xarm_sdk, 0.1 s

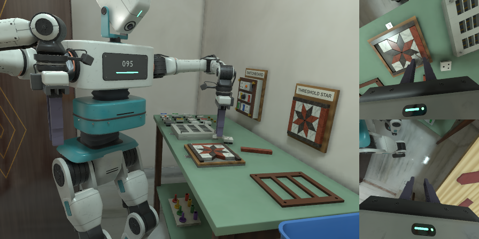R 300 -330 180, 0 0 -100, 97 -25 0, 33. L 374 324 85, -1 1 -100, -64 77 2, 26. Base. Camera 905 -571 392, -63 74 -25, 75 66 6
right.set_servo_cartesian([299.7, -330.3, 180.2, 180.0, 0.2, 75.7])
right.set_gripper_position(220)
left.set_servo_cartesian([373.9, 323.7, 85.2, 179.1, 0.2, -140.5])
left.set_gripper_position(170)
base.move(0.0, 0.0, 0.0)

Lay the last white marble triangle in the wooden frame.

right.set_servo_cartesian([299.8, -330.5, 180.3, 180.0, 0.1, 75.7])
left.set_servo_cartesian([409.5, 273.3, 77.2, 179.8, 0.3, -133.0])
left.set_gripper_position(2)
